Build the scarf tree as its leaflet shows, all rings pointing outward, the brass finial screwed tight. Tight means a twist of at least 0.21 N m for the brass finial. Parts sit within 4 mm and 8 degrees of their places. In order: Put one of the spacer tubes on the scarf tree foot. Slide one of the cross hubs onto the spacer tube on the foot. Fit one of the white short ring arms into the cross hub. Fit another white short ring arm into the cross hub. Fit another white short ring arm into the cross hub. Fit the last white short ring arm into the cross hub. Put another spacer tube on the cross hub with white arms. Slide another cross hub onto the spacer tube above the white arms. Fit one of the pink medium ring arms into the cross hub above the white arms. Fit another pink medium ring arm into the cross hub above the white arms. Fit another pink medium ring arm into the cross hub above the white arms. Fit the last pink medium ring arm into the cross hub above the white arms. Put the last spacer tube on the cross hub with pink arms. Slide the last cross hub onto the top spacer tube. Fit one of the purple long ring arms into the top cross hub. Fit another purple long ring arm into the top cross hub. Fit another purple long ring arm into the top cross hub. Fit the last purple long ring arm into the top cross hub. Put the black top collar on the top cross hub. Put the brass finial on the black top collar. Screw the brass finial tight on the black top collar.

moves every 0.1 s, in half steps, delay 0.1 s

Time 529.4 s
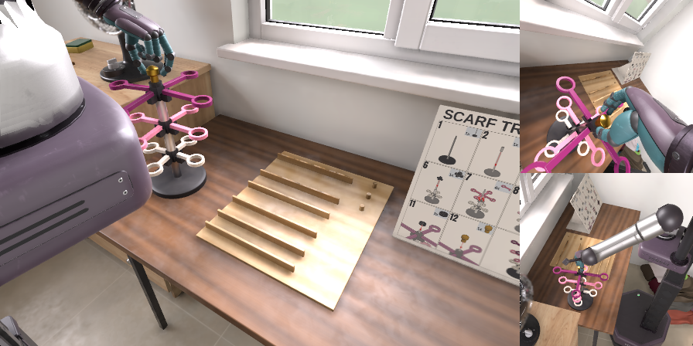C537 R436559428500600500600500508031t515524624i524569626m506570626r490541566l479539560e389450357

R499498497502376501500
R499500497502376501500
R499498497502378501500
R497498496502378501500
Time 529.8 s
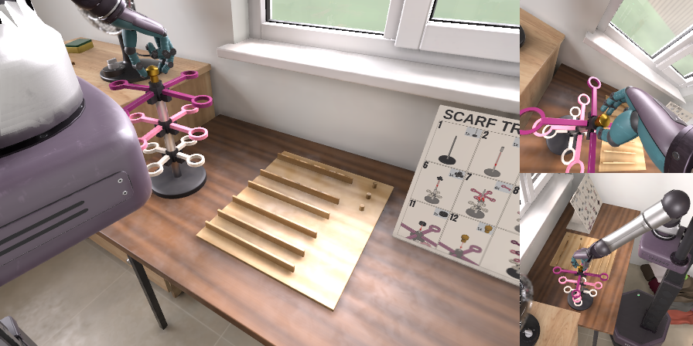C537 R436559428500600499570500572031t515524624i524569626m506570626r490541566l479539560e396441352

R497498496502376501500e644452536
R499498497502376501500
R499496497502378501500e650480537
R499494497501380503500
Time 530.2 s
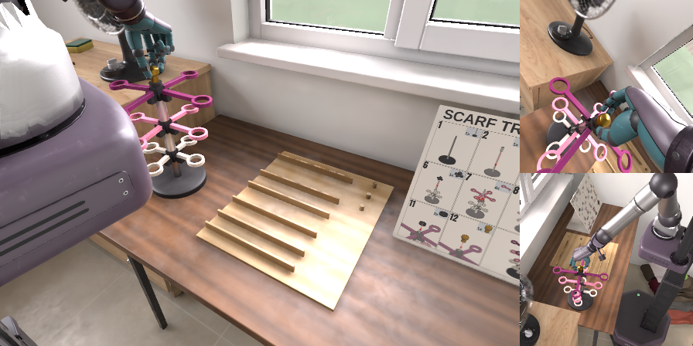C537 R435559428501600499506500600031t515524624i524569626m506570626r490541566l479539560e418433357

R500496496501380503500e583514541
R501498494499378502500
R502500492499378502500t500501500
R502500492497378501500
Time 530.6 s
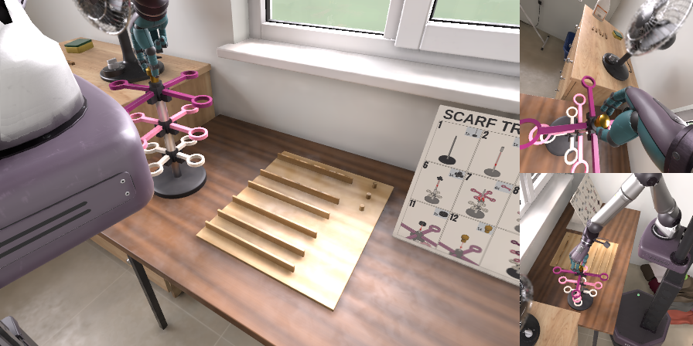C537 R435558428501600501440500580031t515523624i524569626m506570626r490541566l479539560e434433364

R504498493497378501500
R505498494497376501500
R505498494499376502500
R505500494500376500500t500501500
